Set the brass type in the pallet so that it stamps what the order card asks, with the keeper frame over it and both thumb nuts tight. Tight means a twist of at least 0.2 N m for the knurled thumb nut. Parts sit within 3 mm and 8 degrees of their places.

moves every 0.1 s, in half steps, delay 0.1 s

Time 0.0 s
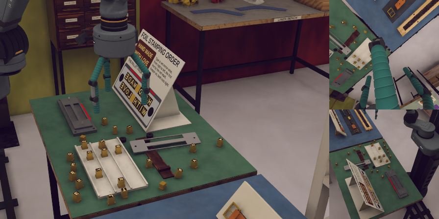C527 R474628511501600500541500409128e422540533

hold
B500495500
B500483500
B500468500
B500454500
B500446500
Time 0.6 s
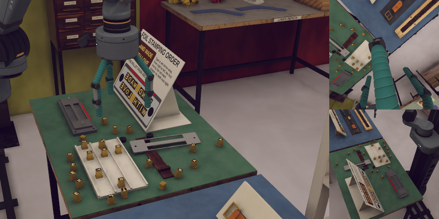C527 R478628503501600499541499409128e425539527

B500445500
B500451500
B499462501
B499476501
hold
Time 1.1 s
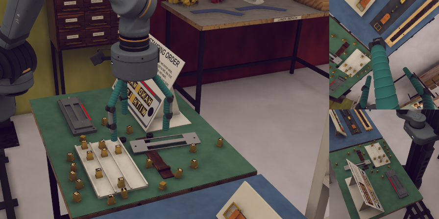C527 R489629479501600500541500409128e436540503

hold
hold
hold
hold
hold
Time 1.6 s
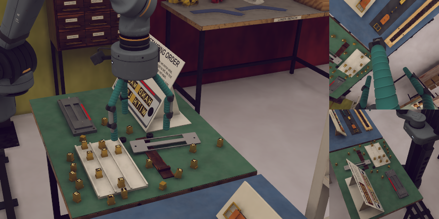C527 R489628479501600500542500409128e437540501

hold
hold
hold
hold
R500502500
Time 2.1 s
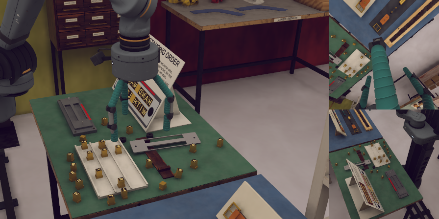C527 R489628479501600500541500409128e437540501

R500510500e500510500
R500522500e500522500
R500534500e500534500
R500544500e500540500
R500552500e502544500
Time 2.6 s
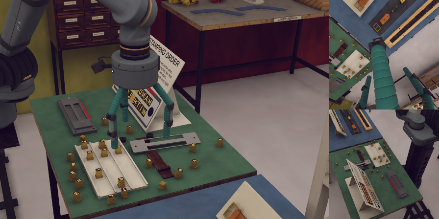C527 R489634479501600500541500409128e437544501

R500550500e502544500
R500544500e500542500
R500540500e500542500
R500540500e500542500
R500540500e500542500
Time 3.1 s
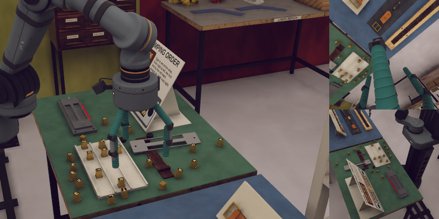C527 R489646479501600500541500409128e437555501

R500542500e500542500
R500542500e500542500
R500542500e500542500
R500540500e500542500
R500538500e498542500
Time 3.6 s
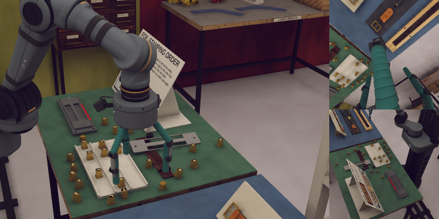C527 R489658479501600500541500409128e437567501

R500528500e496540501
R500514500e498524500
R500504500
hold
hold
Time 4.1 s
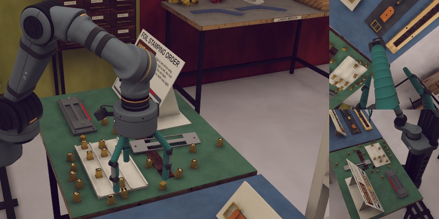C527 R489663479501600500542500409128e437575501

hold
R500500502
R501500510
R502500524
R504500559
R506500591500502500460
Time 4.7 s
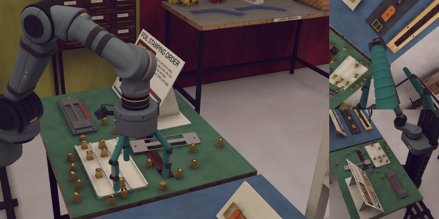C527 R489663480501600500541500409128e437574502

R509500617500502500460
R509502628500502502460
R508514632500502502460
R508530632500502500460
R508556630500500500460
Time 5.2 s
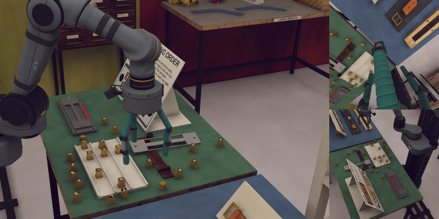C527 R491664508501600500540500408111e436572518

R508580632500500500460
R508594632500502500460
R508596630502502500460
R507588620502500500465
R506578604502500500500
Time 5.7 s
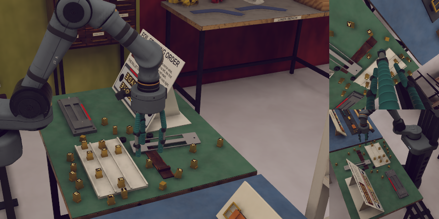C527 R493685547499600499538500408061e448576538

R504552571
R503528538
R503510512
hold
hold
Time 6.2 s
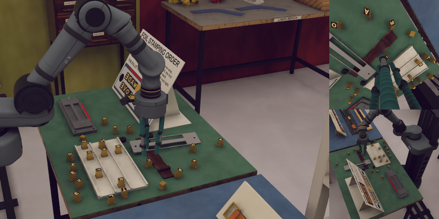C527 R493697563499600500538500407035e455582550

R500500500
R500500500500502500500
R500504500
R498510500500504500500
R498522499500506500500
